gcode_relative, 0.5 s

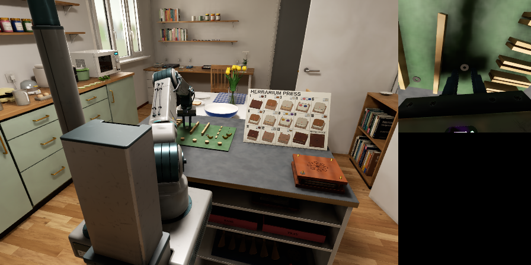R 755 166 32, 19 7 -98, -33 94 0, 25. Base. Camera -451 -258 560, 87 25 -42, 27 -96 -1

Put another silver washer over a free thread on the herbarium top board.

G91 G1 X1.5 Y1.0 Z-8.6
